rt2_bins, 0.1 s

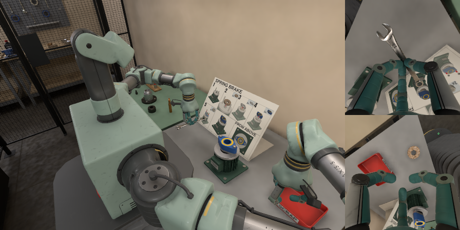R 391 -294 194, 0 0 -100, -53 85 1, 30, tips 0 -23 132, 20 12 133, -20 12 133. L 434 259 126, 3 0 -100, 30 95 1, 1, tips 0 12 145, 4 -5 145, -6 -4 146. Base. Camera -18 -445 758, 36 74 -57, 86 -50 -10

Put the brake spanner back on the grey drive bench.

0 128 128 128 128 128 128 201 128 128 128 128 128 128 128 128 128 129 140 118 127 129 151 212 128 128 128 128 128 128 128 128 128 128 128 128
